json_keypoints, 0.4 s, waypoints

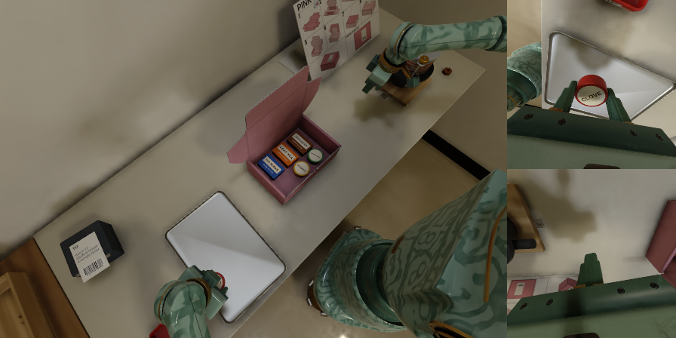R 483 -364 133, 16 -2 -99, -4 100 -2, 0. L 482 390 90, 0 -21 -98, 100 -2 0, 52. Base. Camera 394 303 827, 27 -28 -92, -77 -63 -3
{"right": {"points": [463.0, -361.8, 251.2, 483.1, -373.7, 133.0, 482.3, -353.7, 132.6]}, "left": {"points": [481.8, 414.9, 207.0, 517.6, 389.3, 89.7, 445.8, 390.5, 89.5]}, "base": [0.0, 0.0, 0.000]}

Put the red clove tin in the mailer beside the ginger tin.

{"right": {"points": [463.0, -362.1, 251.2, 483.1, -373.9, 133.1, 482.3, -353.9, 132.6]}, "left": {"points": [485.2, 334.2, 234.1, 523.8, 323.6, 116.8, 466.8, 299.2, 116.6]}, "base": [-0.1, 0.0, 0.000]}
